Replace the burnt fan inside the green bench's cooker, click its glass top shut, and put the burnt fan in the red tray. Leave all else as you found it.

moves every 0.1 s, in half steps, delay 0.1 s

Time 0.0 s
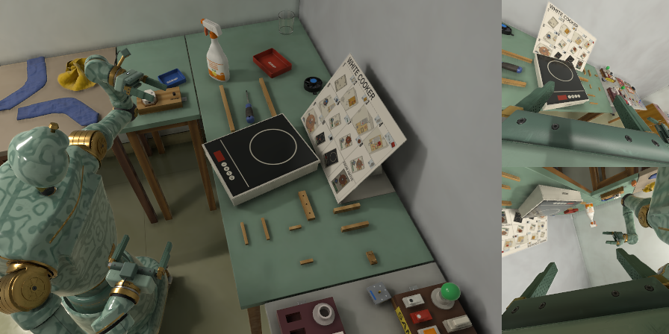C552 R420725363519506598402499519110e382787294 L412707488592529474487459410110e359760524

hold
R505506504494498500500 L512510485503504503500
R513514511484494498500 L532526463510510508500
R519522516474492496500 L548540444515514510500
R522524520470490495500 L558546435516518513500
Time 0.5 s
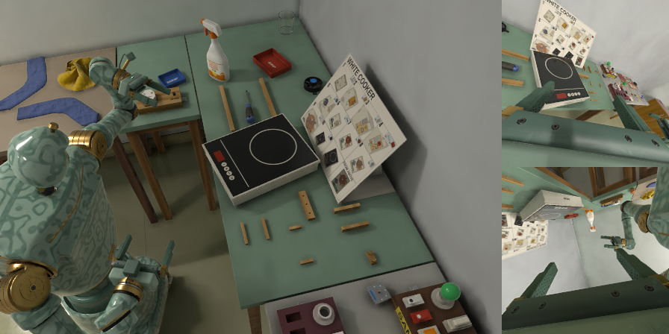C552 R422727364516513598401501516110e384785293 L416710483590534471485463409110e359760524

R522526520470490495500 L561550432518520516500
R525526518470490495500 L563552428519520516500
R523526518469490496500 L556554430520520514500
R523526518469490496500 L549554431522522515500
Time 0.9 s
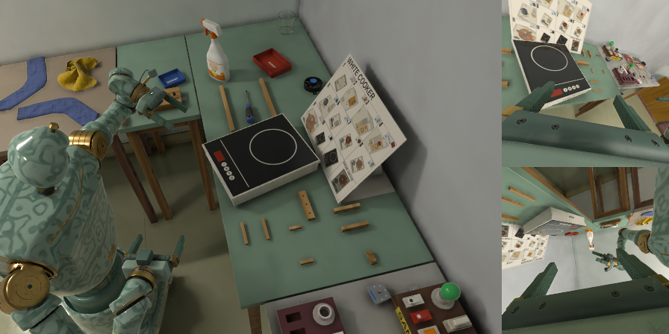C552 R427732369510534593401508507110e391774289 L430721469581548465476473407110e361753527

R524524516470490495500 L541552441521524517500
R524524516470490495500 L534550451521524517500
R524524516468490494500 L525546458521522517500
R524524516467490496500 L516544465521522517500
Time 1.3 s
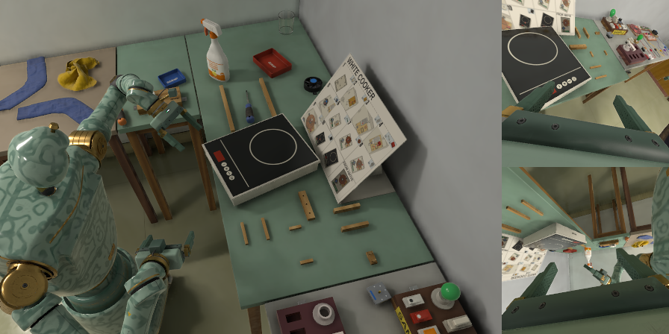C552 R432738373504554584401512497110e399763288 L438732457568563462463485408110e363734530

R524524516469490496500 L508540473521522519500
R524524516470490495500 L502536479521522519500
R526524517470490495500 L495534485521522517500
R526522515470490495500 L490532492521522517500
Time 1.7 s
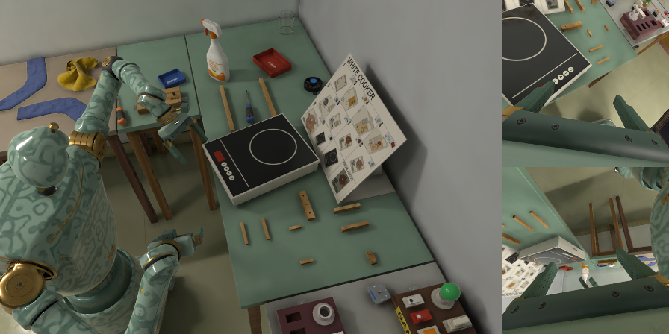C552 R437743376500572569402514486110e406752291 L440741452552578464451493413110e365711527

R524522516470488495500e530454533 L483530500521522517500
R524522516468488494500 L477526504523522518500
R524522516470490495500 L472524506523522518500e517474485
R526520515470490495500 L468524509521522517500e514478486
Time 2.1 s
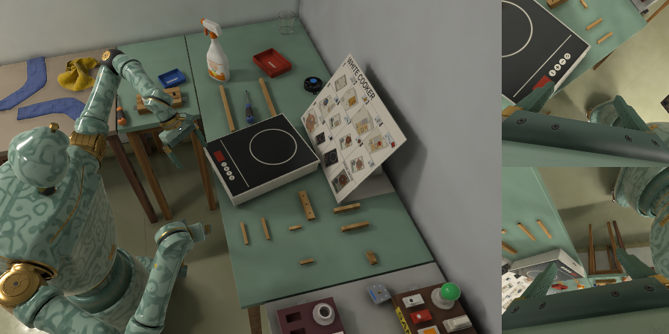C552 R443748380498586551404512475110e412741298 L437747451536589471438499421110e369700523

R526520515470490495500 L466526510521522517500e512476485
R526520515468490494500 L466524510523522518500
R525520514468490494500 L466522510523522518500
R527520513470490495500 L468522511523522518500
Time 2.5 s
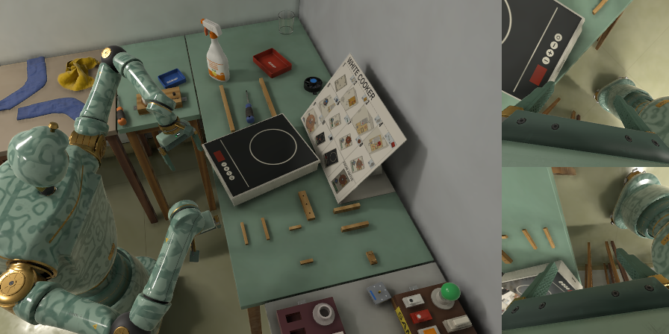C552 R449753383498595530407509465110e417731307 L430752453520596481426502433110e371695519

R526520515470490495500 L467522513521522519500
R526518515470490495500 L469522514521522519500
R525516514470490495500 L470520512521522517500
R523516511472490493500 L470520510519520516500
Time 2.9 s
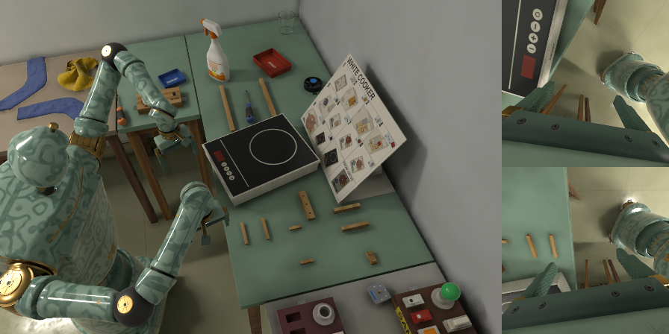C552 R454758386499600508410503457110e419721319 L423757456505600495416501446110e375689515

R516510508481492495500 L480512507515514512500
R507502503 L490506505
R502500501498500499500
L498498499
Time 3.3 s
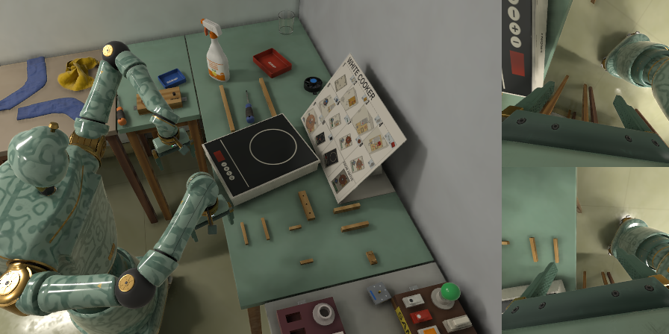C552 R457760388502600497412500453110e420717328 L420760457498600503412500453110e378685510

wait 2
R498498499
hold
R496496499 L498498499
hold
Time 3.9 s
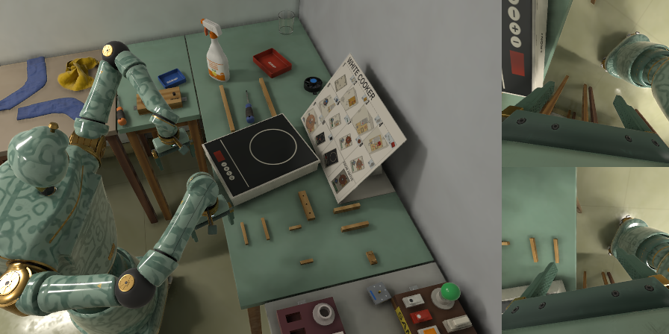C552 R457760388502600497412500453110e420717328 L420760457498600503412500453110e378685510

hold
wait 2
L499498502
L500498506501498498500
L500496511499494497500
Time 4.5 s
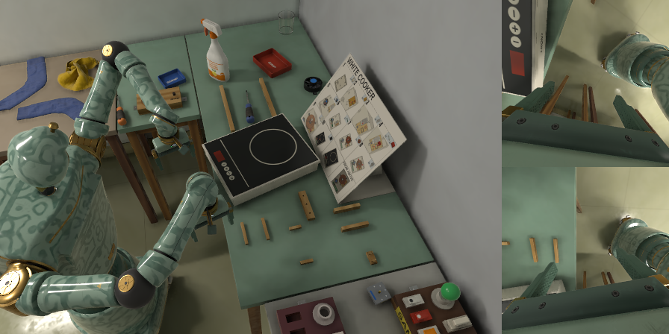C552 R457759387502600497412500453110e420717328 L420759457498600503412500453110e378685510

L498494516499492497500
L498492523499490497500e476504512
L498492527499488497500e471504512
L499492530497486497500e466508517
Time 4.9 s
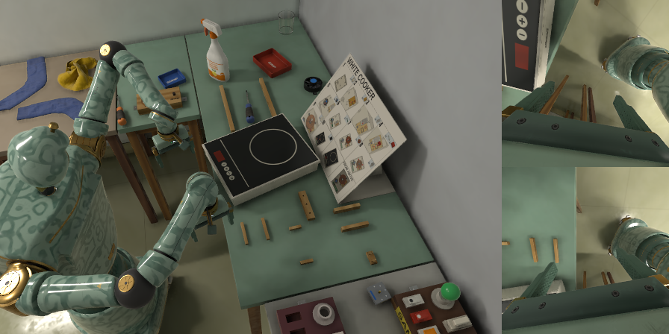C552 R457759387502600497412500453110e420717328 L420758461500600502415501448110e374686513

L498492533495484496500e461514521
L495492535493484495500e459518522
L491494533493484497500e458522524
L489498532493482497500e458528524
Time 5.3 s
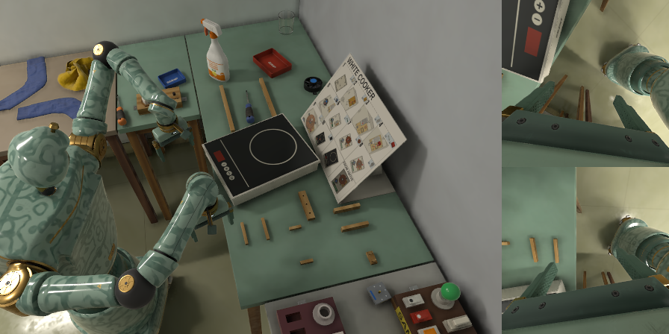C552 R457759387502600497412500453110e420717328 L419757468503600498421501439110e366689517

L491500529490482498500e457534526
L490502526486484497500e458540524
L490506520486486499500e464548527
L489510513486488499500e472552523
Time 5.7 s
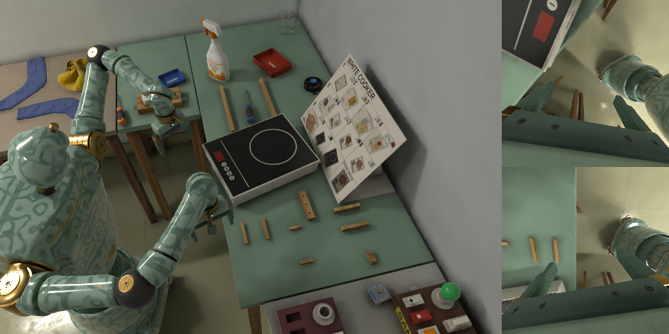C552 R457759387502600497412500453110e420717328 L417757474505599490429497429110e357697523

L491514505483490500500e479558522
L493514497482494502500e486560520
L494514487482496502500e495562517
L498516478482500502500e507566516
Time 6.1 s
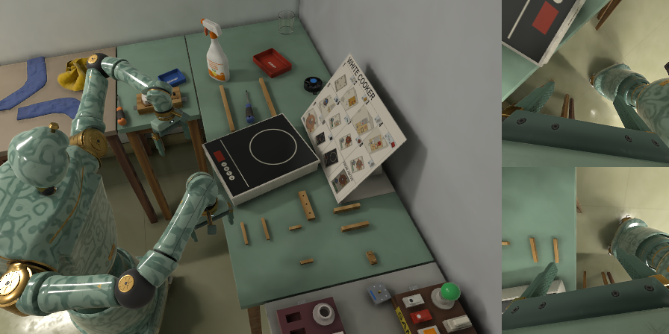C552 R457759387502600497412500453110e420717328 L416760476507597478435488425110e352709528

L500516472484504502500e514564514
L502514467485508500500e523554507
L503510460487512501500e533548504
L502508456490514503500e545542501
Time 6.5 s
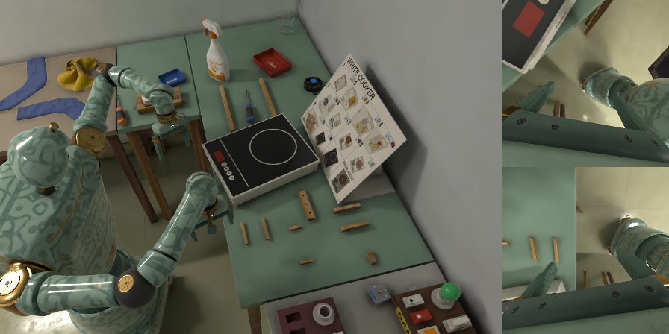C552 R457759388502600497412500453110e420717328 L416763470505594465433478429110e354721530

L502506456495516502500e549532496
L504504457497516501500e552526495
L503500458500518500500e555520492
L502498462504518500500e556510490
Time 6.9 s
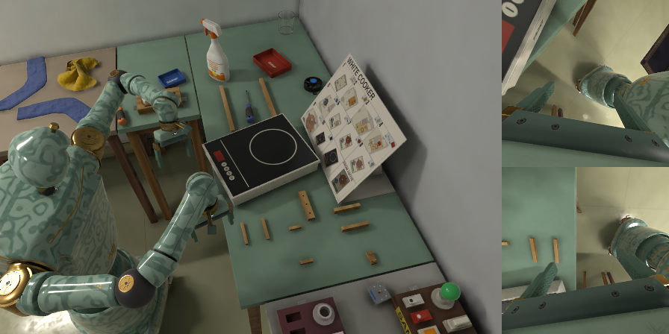C552 R457759387502600497412500453110e420717328 L417765461500592461426473438110e364729530

L502498467509518499500e555494487
L502496473511518500500e551476486
L502494479513516499500e544466485
L501494486516514498500e537464487
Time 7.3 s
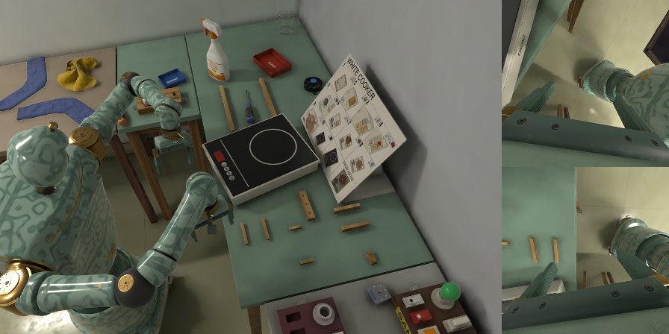C552 R457759387502600497412500453110e419717328 L418765454495594466419476447110e376728527

L501492492519512497500e534464485
Re500500500 L501492498519510497500e528460483
Re500500500 L503492503519508497500e521458485
L503492508519506497500e515456484
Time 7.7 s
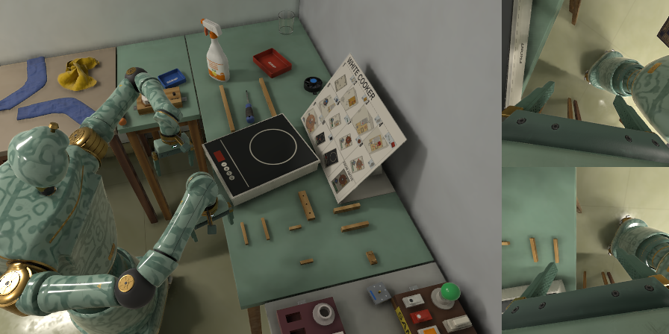C552 R457759387502600497412500453110e420717328 L418763452494597478414484452110e383720523

L505490510519504497500e513458484
L502490512519502497500e510462487
L503490514517502496500e505466487
L503490514515500495500e500466489
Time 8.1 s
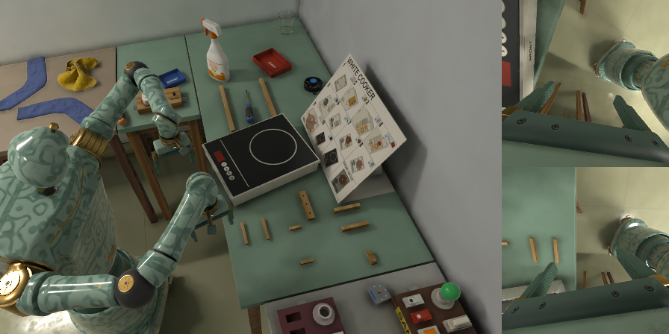C552 R457759387502600497412500453110e420717328 L419762454495600492412492453110e386712520

L502492512512500496500e501476492
L503492510510500497500e498476493
L501494509507500498500
L500494506
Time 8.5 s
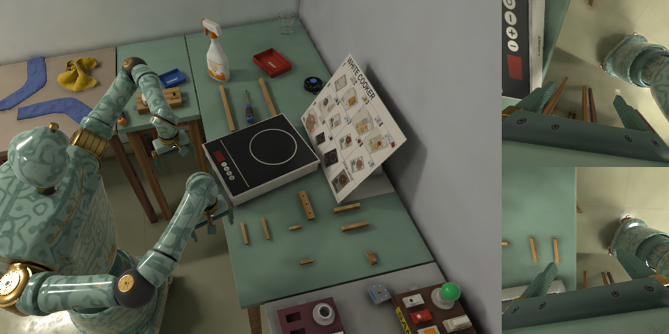C552 R457759387502600497412500453110e420717328 L420760456498600501412498453110e386706518

L499496504503500499500
hold
hold
hold
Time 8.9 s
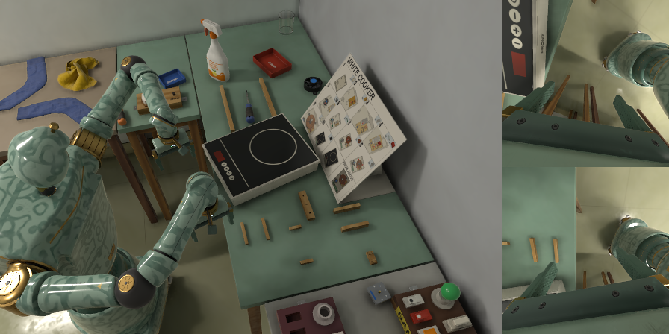C552 R457759387502600497412500453110e420717328 L420760457499600503412500453110e385705518

B501501500
B503504500
B506508499
B509512499
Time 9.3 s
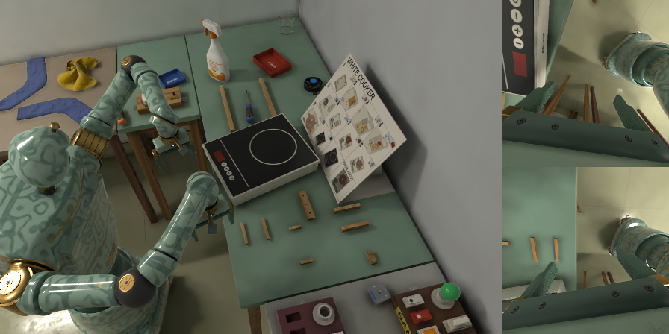C552 R458759388502600497412500453110e420717328 L421759458499600503412500453110e386705519

B511516499
L500500500 B514519499
B516521499
B518524499
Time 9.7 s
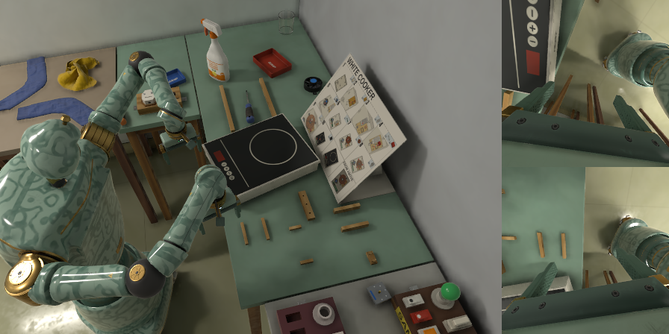C552 R463759395502600497412500453110e425717334 L426759464499600503412500453110e391705524

B520527498
B522529498
B523531498
B524532498
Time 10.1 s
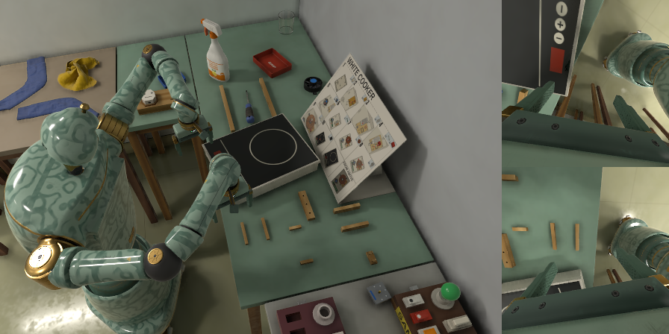C552 R473759405502600497411500453110e434717344 L436760475499600503411500454110e401705534

B524533498
B525534498
B525534498
B525533498
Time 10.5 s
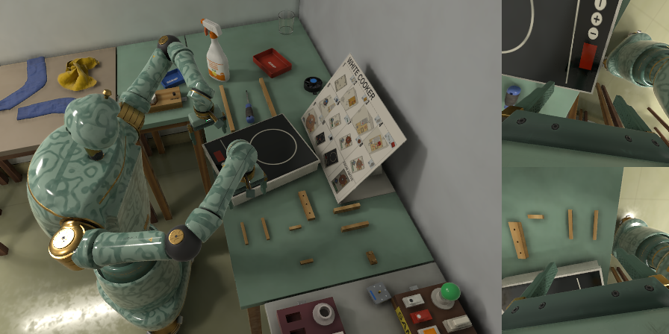C552 R484759417502600497411500454110e445717356 L448760487499600503411500454110e413705547

B524533498
B523532498
B522530498
B521528499
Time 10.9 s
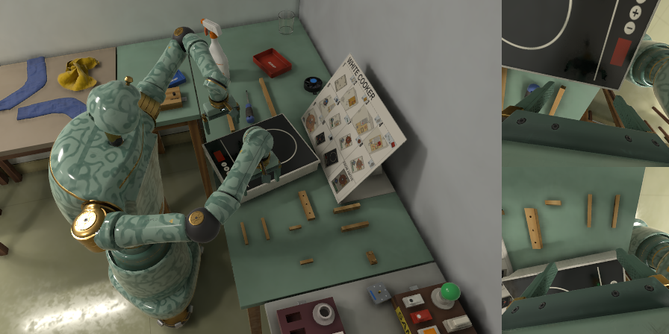C552 R496759429502600497411500455110e456717369 L460760500499600503411500455110e425705560

B520526499
B518524498
B516521498
B513518499
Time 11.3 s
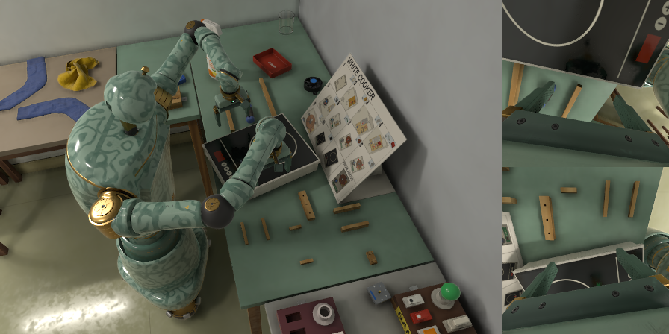C552 R505759439502600497411500455110e465717378 L469760509499600503411500455110e435705570

B510515500
B508511499
B506507499
hold
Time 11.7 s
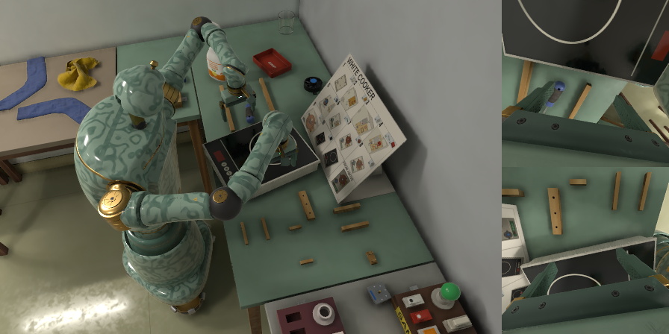C552 R509759444502600497411500455110e470717384 L474760514499600503410500456110e441705576

hold
hold
hold
hold
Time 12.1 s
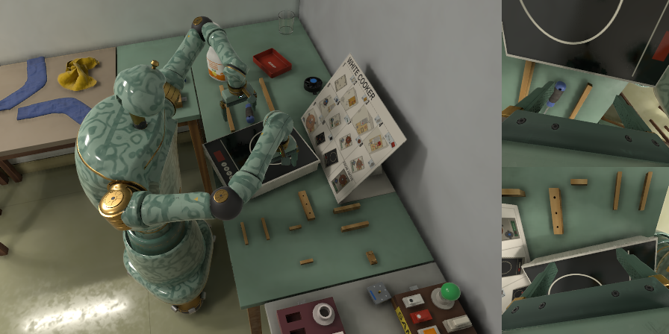C552 R510759444502600497411500455110e471717385 L474759514499600503410500456110e442705576

hold
hold
R501522498 L500522500
R504548495 L503544499498500499500
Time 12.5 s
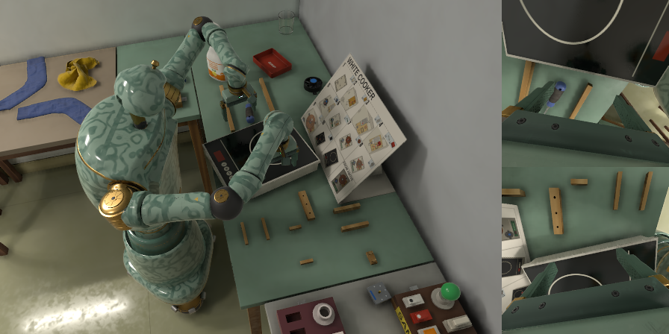C552 R510759444502600497411500455110e471717385 L475760514499600503410500456110e442705576

R507564494 L503560499
R506566496 L501562496498498499500
R501560498503500499500 L499556497
R497548501 L501544498
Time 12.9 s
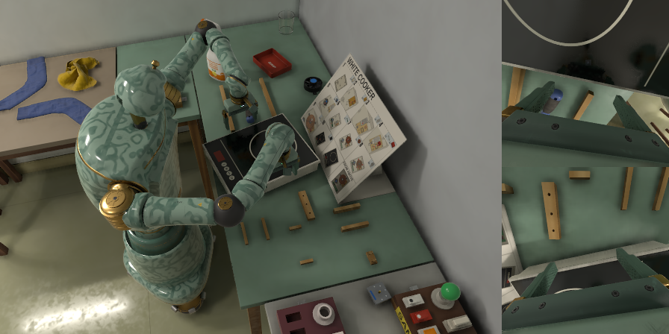C552 R511773443502600497411500455110e471724383 L476773514499600502411500455110e444709577

R495526507 L503524493
R493508512 L506506485
R492498516 L507500483
R491498518 L507498481
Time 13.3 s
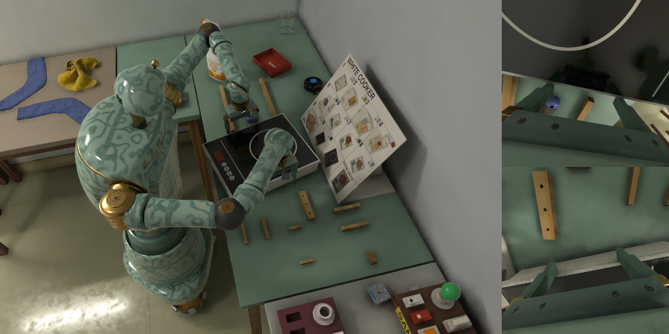C552 R511778444502600497410501455110e472729383 L476777513499600503411500454110e447711576

R490498520 L508498480
hold
hold
R490490520 L508492480
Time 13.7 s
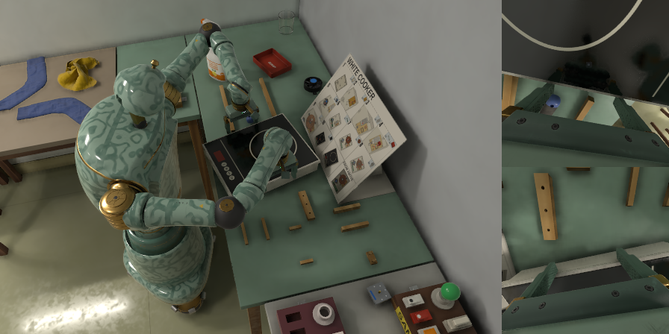C552 R511778444503600495410501455110e472728384 L476777513498600505411500454110e448710574

R490482520 L508482480
R487468521 L509468482
R489462517 L510460480
R489454506e498484499 L511454468e506472485
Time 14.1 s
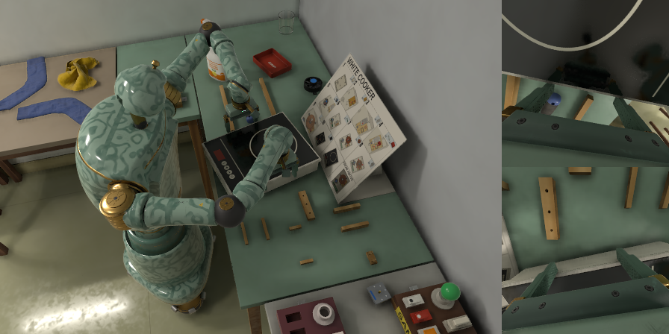C552 R511774443503600495411501455110e472726384 L476774512497600505411500454110e448709574

R491454490 L512452453
R493466474506502502500 L517466436
R494484465 L518482427
R491492484 L515490446
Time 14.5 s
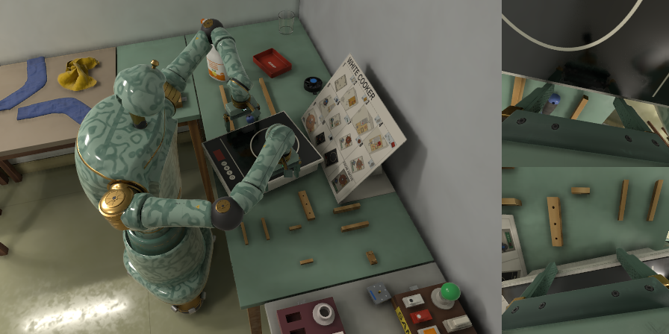C552 R512768436504600495411501455110e471722380 L477768505497600505411500454110e451704569

R488492508
L508492484
hold
hold
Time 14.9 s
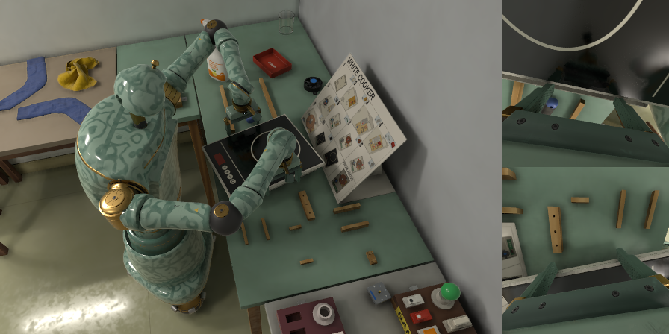C552 R513768433503600495411501455110e470721376 L478767502497600505411500454110e455702565

R492494488 L515492452493504495500
R495494457 L521490420
R500494429507504503500 L525490392
R502494419 L527490382494504493500
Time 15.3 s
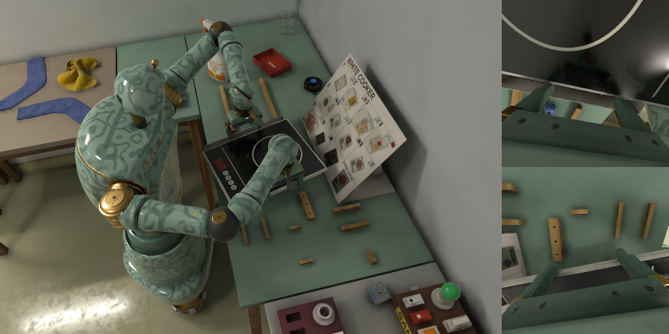C552 R514768424504600495411501455110e469721371 L480767493497600505411500454110e460701560

R502492419508504501500e474508434 L527492382e550484401
R500492418e475512438 L527490382492506493500
R501492416506504502500 L528490380
R503494415506504502500 L527490377
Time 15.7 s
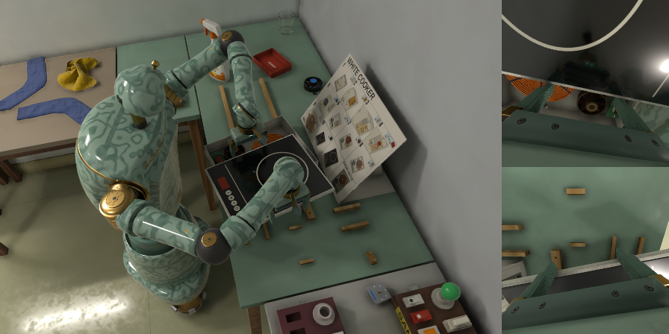C552 R517768402504600496410502457110e463722356 L484767472498600506410501456110e471698540

R505494416 L527490377494504493500
R503494417506504502500 L527490377
R503492417506504502500 L527490377492506493500
R504494420507504503500 L526490379
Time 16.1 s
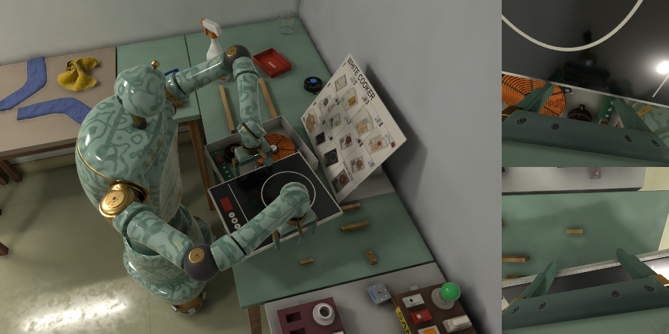C552 R520768380505600496409503458110e457722345 L488767450499600507410502457110e477698518

R504502424 L527498384492504493500
R503514437 L522512395
R498538467506502502500 L517534425
R494558500 L511554457491504494500
